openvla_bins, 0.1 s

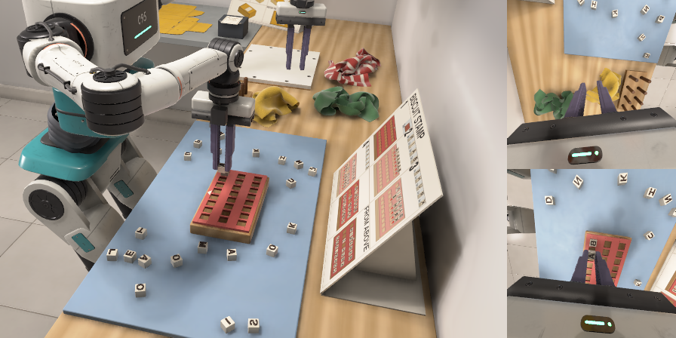R -72 -12 1066, -5 84 54, 98 16 -14, 17. L 119 -296 1308, -5 84 55, -100 -2 -6, 27. Base. Camera 664, 5 -84 -55

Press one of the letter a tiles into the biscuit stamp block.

128 130 129 128 128 128 0 128 128 128 128 128 128 54 128 128 128
